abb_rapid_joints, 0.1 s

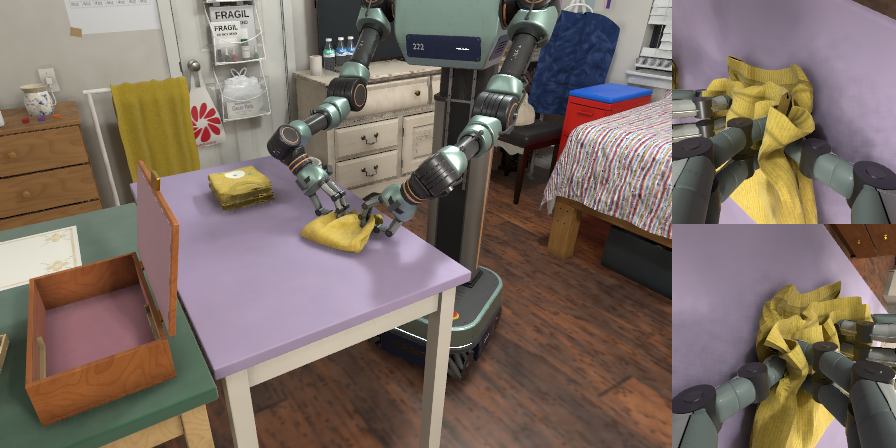R joints 38 -3 46 42 -85 -93, 605 -42 22, 0 70 -71, 0 71 70, 0, tips 0 -6 141, 12 10 145, -12 9 145. L joints 38 -2 47 43 -85 -93, 605 51 22, 0 -70 -71, 0 71 -70, 1, tips 0 7 142, 12 -11 145, -12 -10 145. Torso joints 714. Base. Camera 1488 595 563, -72 -52 -46, -58 82 -3
T_ROB_R: MoveAbsJ [38.1,-3.1,46.4,42.5,-84.6,-92.5], vmax, fine, tool0;
T_ROB_R: g_MoveTo 0.0;
T_ROB_R: Set_thumb [0.0,-6.5,141.5];
T_ROB_R: Set_index [11.5,9.7,145.5];
T_ROB_R: Set_middle [-11.5,9.3,145.1];
T_ROB_L: MoveAbsJ [37.6,-2.2,47.3,43.1,-84.9,-92.6], vmax, fine, tool0;
T_ROB_L: g_MoveTo 0.9;
T_ROB_L: Set_thumb [0.0,7.3,141.6];
T_ROB_L: Set_index [11.5,-10.9,145.4];
T_ROB_L: Set_middle [-11.5,-10.5,145.4];
Set_torso [714.3];
Set_base [0.0,0.0,0.0];

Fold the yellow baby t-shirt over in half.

T_ROB_R: MoveAbsJ [37.9,-3.2,46.7,42.5,-84.6,-92.5], vmax, fine, tool0;
T_ROB_R: Set_thumb [0.0,10.1,132.0];
T_ROB_R: Set_index [11.5,-8.1,137.0];
T_ROB_R: Set_middle [-11.5,-6.9,137.2];
T_ROB_L: MoveAbsJ [37.4,-2.4,47.6,43.0,-85.0,-92.4], vmax, fine, tool0;
T_ROB_L: g_MoveTo 0.0;
T_ROB_L: Set_thumb [0.0,-9.9,132.2];
T_ROB_L: Set_index [11.5,6.9,137.3];
T_ROB_L: Set_middle [-11.5,7.3,137.2];
Set_base [-0.1,-0.1,0.0];
